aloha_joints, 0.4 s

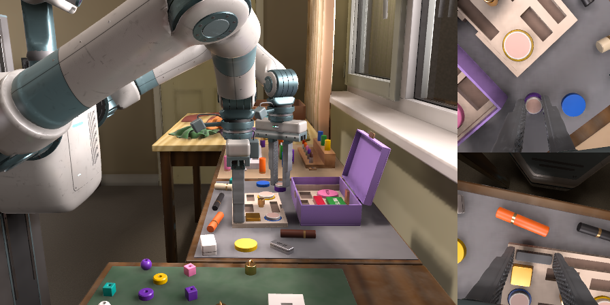R joints 121 21 -120 121 108 -62 88, 476 -71 755, 0 0 -100, 0 100 0, 59. L joints 119 26 -124 103 112 -66 120, 591 129 758, 0 0 -100, -82 58 0, 24. Torso joints 454. Base. Camera 466 -917 1091, -1 97 -23, 100 1 -2
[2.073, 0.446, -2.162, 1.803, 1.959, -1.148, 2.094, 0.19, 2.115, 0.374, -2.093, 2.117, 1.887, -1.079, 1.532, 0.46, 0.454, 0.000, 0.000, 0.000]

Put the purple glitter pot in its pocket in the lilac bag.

[2.122, 0.448, -2.146, 1.788, 2.013, -1.190, 2.065, 0.14, 2.161, 0.397, -2.083, 2.166, 1.919, -1.086, 1.613, 0.61, 0.454, 0.000, 0.000, 0.000]
